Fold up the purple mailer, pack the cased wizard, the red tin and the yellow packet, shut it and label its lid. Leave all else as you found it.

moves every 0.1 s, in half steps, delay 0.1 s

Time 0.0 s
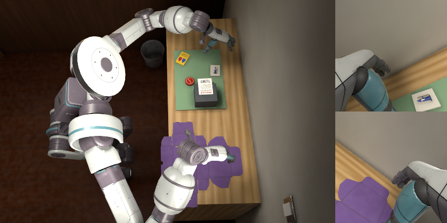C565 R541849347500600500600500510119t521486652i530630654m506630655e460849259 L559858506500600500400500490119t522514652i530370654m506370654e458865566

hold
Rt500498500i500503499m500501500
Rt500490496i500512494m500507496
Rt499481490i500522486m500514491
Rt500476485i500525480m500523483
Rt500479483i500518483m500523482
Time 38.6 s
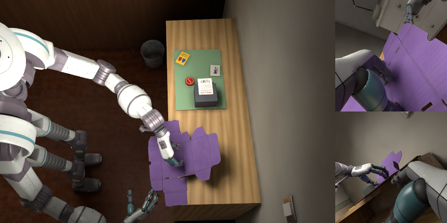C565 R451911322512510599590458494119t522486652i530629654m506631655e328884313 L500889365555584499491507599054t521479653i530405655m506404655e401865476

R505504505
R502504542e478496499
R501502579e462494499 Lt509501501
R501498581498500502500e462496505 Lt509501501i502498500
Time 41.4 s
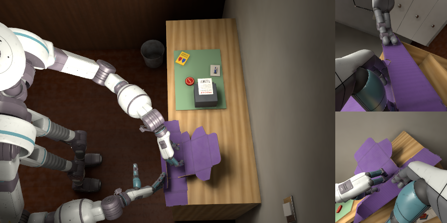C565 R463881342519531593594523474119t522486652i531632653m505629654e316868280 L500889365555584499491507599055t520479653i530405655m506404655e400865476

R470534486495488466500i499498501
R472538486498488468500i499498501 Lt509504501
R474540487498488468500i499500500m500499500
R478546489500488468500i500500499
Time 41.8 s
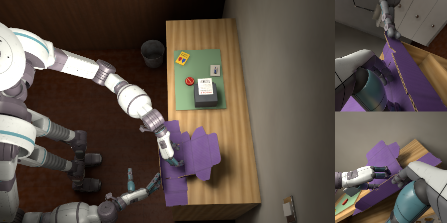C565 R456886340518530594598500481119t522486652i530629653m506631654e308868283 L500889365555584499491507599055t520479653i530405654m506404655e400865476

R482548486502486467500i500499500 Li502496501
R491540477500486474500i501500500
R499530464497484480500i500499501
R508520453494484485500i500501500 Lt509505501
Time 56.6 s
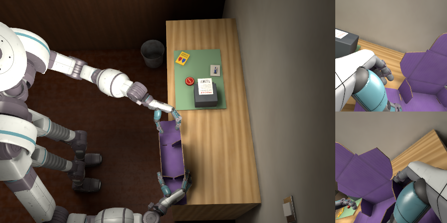C565 R494887339495523597600504504119t523485651i532627654m506623655e358870283 L487877398521557421403505478060t522482653i530402655m505402654e354877493

L401496500474502500500
L405508487472502500500
L416522477470500500500
L440542462474500502500
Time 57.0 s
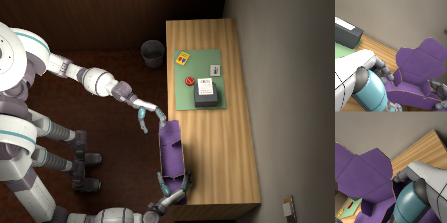C565 R494887339495523597600504504119t522486651i531629654m507623655e358870283 L467875397521543412403502478060t522482653i530402655m505402654e333877497

L467556454482500500500
L506542467490500499500
L533520487e539502503
L551502501498504500500e563496520
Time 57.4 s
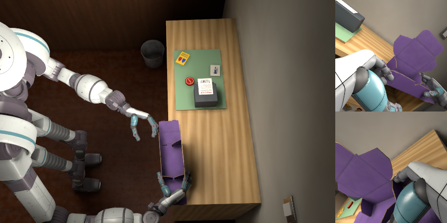C565 R494887339495523597600504504119t522486651i531629654m507623655e358870283 L459883390521531407403499477060t522482653i530402655m505402654e324878492

L555502501500508502500e575490530
L554502497500514502500e600474555
L552502493502518500500
L534502499502514500500
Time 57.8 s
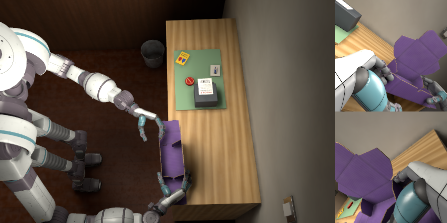C565 R494887339495523597600504504119t522486651i531629654m506623655e358870283 L469884389516530406402498482059t522482653i530404655m505402654e339876499

L516500500i500497500
L500502498i500497500
Li500497500
hold
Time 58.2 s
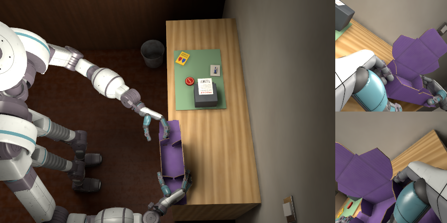C565 R494887339495523597600504504119t522486651i531629654m506623655e358870283 L473884389510531406401498488059t522482653i530403654m505402654e350872506

hold
Rt497515503 L516500484500514500500i501498500e558476524
L530500468500526500500e613448547
L533500459500532500500e643426555
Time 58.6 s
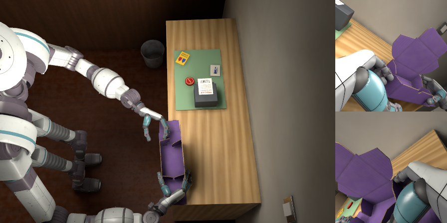C565 R494887339495523597600504504119t522486651i531629654m506623655e358870283 L473884388508531405400498491060t521482653i530402654m505402654e352871507

L516504455500532502500i501496501e622436536
L496502456500526500500i500497501e574470506
R497508505500500502500 L483500462500518500500e531496490
L484498474500510500500e509504489
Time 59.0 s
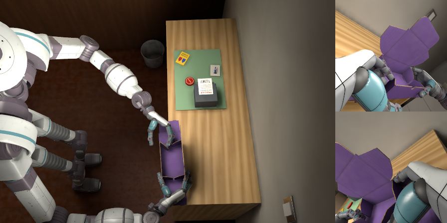C565 R495887339495523597600505504119t522485651i531628654m506622655e358870282 L476884379489531406401498511061t521482653i530400655m505402654e375860514

L495498491i500501500
Li500502500
L503502504i500503500
L513502524500492500500
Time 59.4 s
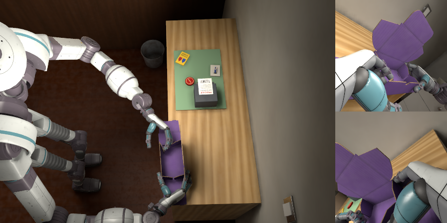C565 R494887339495522597600505504119t522485651i531628654m506622655e358870282 L474884376485531406401498516061t521482653i530399655m505402654e376860512

L523502547500484500500i500503499
L509502563500476500500
L489502564501472496500t500498500i500502499m500501500
L476504558502478486500t500495500i500504500m500505500
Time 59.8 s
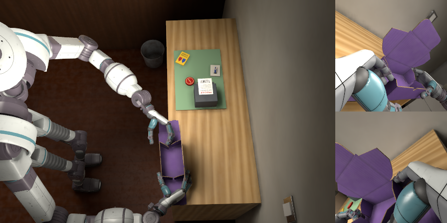C565 R494887339495522597600505504119t522485651i531628654m506622655e358870282 L477884384493531405400498506059t521482653i530403654m505402654e371860515

L474506546503488475500t500492500i500507500m500508500
R504502501500502502500 L481508535506498469500t500496500i500504500m500505500
R506498499500504502500 L481514527507502465500t500496500i500504500m500505500
R508502497500506502500 L483512527507504463500t500497500i500504500
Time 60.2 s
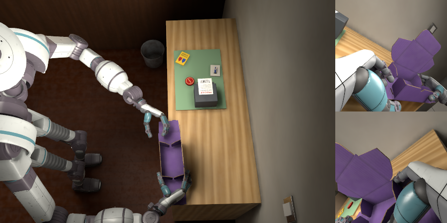C565 R494887339495522597600505504119t521485651i530628654m506622655e358870282 L473885394508533406401513496047t522476653i530408654m505409654e358861520

R508510497500506500500 L482514529507506463500t500496500m500503500
L481512527509508464500i500501500m500501500
L481514525509508464500t500491498i500505499m500503499
L487512520507508465500t500498500i500501501m500502501
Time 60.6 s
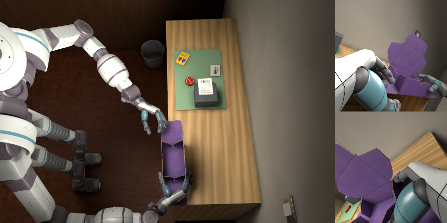C565 R496887339498522597600505500119t521485651i530628654m506622655e357870283 L469888400514536408408539501040t522473653i530412654m506412654e368847532

L492510517507508463500t500497500i500503500m500504500
L500510516507508463500t500499501i500503501m500504501
L502512514507506463500t500497500i500505500m500505500
L504512512509506464500t500496500i500504500m500505500
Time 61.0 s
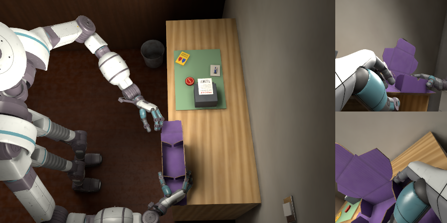C565 R496887339498522597600505501119t521485651i531628654m506622655e357870283 L468890404520537409421561508032t522468653i530415654m506416654e372843534

L502512512509506464500t499496500i500506500m500506500
L504510514509508462500i500505500m500505500
L504512514507508463500t500496500i500505500m500505500
L506512511507506463500t500496500i500505500m500505500
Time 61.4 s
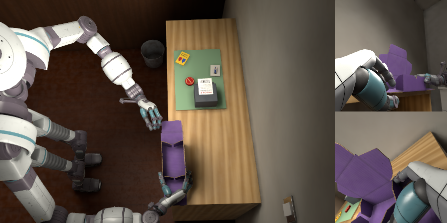C565 R496887339498522597600505501119t522485651i531628654m507622655e358870283 L468892407526537411440579515021t521464653i530422655m506423655e374843533

L504514512507506465500t500496500i500505500m500505500
L504512512509506464500t500496500i500505500m500505500
L506512513509506462500t500496500i500506500m500506500e521498491
L504512514509506462500t500495500i500506500m500506500e521500489
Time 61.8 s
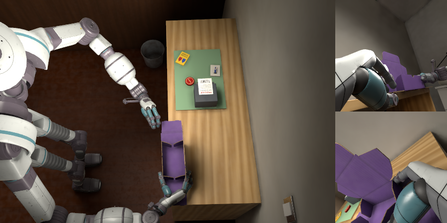C565 R496887339498522597600505501119t522485651i531628654m507622655e358870283 L469894409531534411463590522011t521459653i530428655m506429655e377844531

Rt499515503 L504512514509508462500t500495500i500506500m500505500
L504512512509508464500t500495500
L506512511508506467500t500495500
L503508508505504479500t500495500
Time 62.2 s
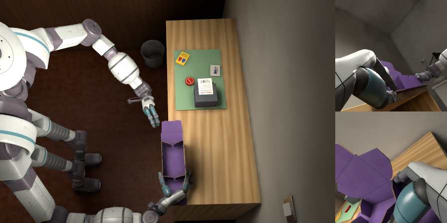C565 R496887339498522597600505501119t522485651i531628654m507622655e357870283 L470896412536531412490595529000t522454653i530435655m506435655e380844528

Lt500496499i500504499m500502499
Lt501487495i500510496m501505497
L502502500500500500500t501489496i499509496m501504498
Lt501493498i499506498m500501500
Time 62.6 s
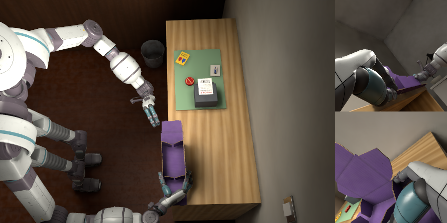C565 R496887339498522597600505501119t522485651i531628654m507622655e357870283 L470897413537529412499595531000t521450653i530436655m506437654e381844528

Lt500499500i500502500m500499501
L500500498i500502499e492510497
Lt500499499i500502499m500499500e473526492
Le460538485
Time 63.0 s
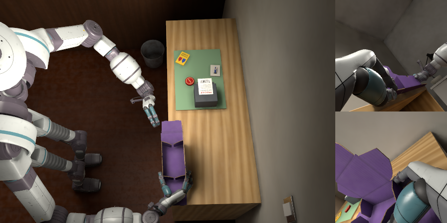C565 R496887339498522597600505501119t522485651i531628654m507622655e357870283 L470897413537529412500595531000t521450653i530436655m506438654e381845527

Li500502499e455542480
Le454544476
Le454544472
Le453544468
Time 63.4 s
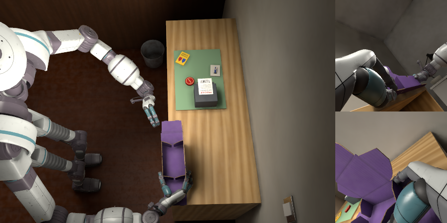C565 R496887339498522597600504501119t522485651i531628654m507622655e357870283 L470897413537529412500595531000t521450652i530435655m506437654e372853524

Le455544466
Le456544462
Le458544457
Le459542453
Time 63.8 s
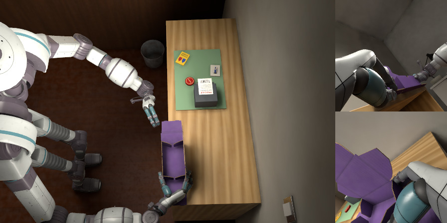C565 R496887339498522597600505501119t522485651i531628654m507622655e357871283 L470897413537529412499595531000t521450652i530435655m506437654e364862517

R500508500 Le461542449
Lt501497500i500503499e462542445
Le465542440
Le467540436
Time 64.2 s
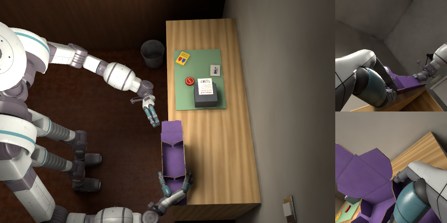C565 R496887339498522597600504501119t522485651i531628654m507622655e357870283 L470897413537529412500595531000t521450653i530435655m506437654e356870507

Le471536433
Le481526452
hold
hold
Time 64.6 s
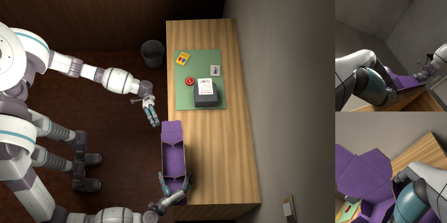C565 R496887339498522597600504501119t522485651i531628654m507622655e357870283 L470897413537529412500595531000t521450653i530435655m506437654e350877495

Lt501498499i500502499
hold
hold
L501530504500498500500
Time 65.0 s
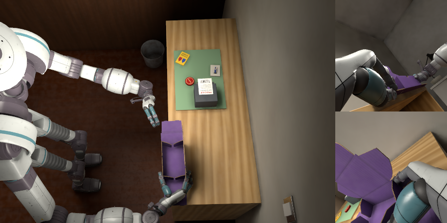C565 R496887339498522597600504501119t522485651i531628654m507622655e357871283 L470897413537529412500595531000t521450653i530435654m506437654e350877495

L501558510
L508562511500498500500
L521540507500498500500i499503499
L535522503
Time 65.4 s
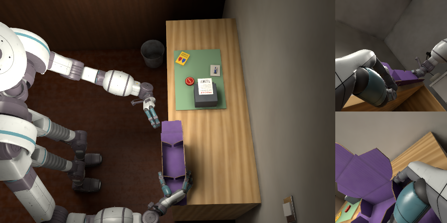C565 R496887339498522597600504501119t522485651i531628654m507622655e358871283 L471906415539529412500595531000t521450653i530435654m506437654e351878492

L542506500
L531480494
L512458486
Rt497515503m500496500 L502446486
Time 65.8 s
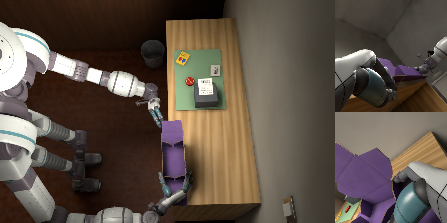C565 R496887339498522597600504501119t522485651i531628654m507622655e357871283 L478905414539529412499595531000t521450653i530435654m506437654e358878490

L500440488504498499500e484496518
L503440490508500501500t500498499e485492526
L502442488512500500500
L508446485516500500500
